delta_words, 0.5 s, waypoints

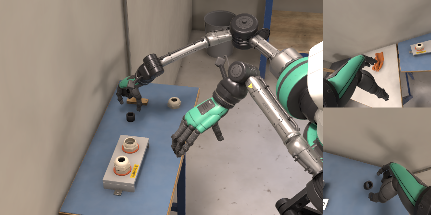R -146 1174 1543, 0 100 0, -81 1 58, 41, tips 15 8 124, 15 85 126, 6 44 74, -10 40 66, -22 39 59. L 68 898 1019, 0 100 0, 96 0 29, 96, tips 15 12 123, 21 -106 124, 4 -106 125, -13 -107 122, -28 -104 102. Camera 1243, -2 61 79, 100 3 0

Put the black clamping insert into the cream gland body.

R down 41 near 1 tipaway 0 close 12t500508500i500489499m500500500r500500500l500500500 L right 0
